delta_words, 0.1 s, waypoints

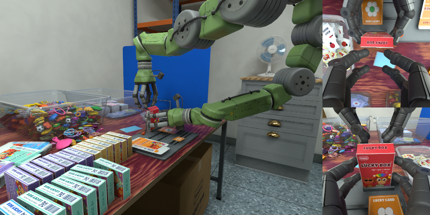R -27 211 804, -82 20 54, 56 0 83, 62, tips 18 -39 147, 18 39 147, -18 39 146, -18 -39 146. L -64 157 830, 3 100 -3, -55 0 -83, 26, tips 18 21 147, 18 -21 147, -18 -21 147, -18 20 146. Base. Camera 269, 0 20 98, 100 -1 0

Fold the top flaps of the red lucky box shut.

R up 2 ccw 2 open 6t500498500i500503500m500503500r500498500 L right 5 up 11 near 3 ccw 1t500500500i500500500m500500500r500500500 B500500500
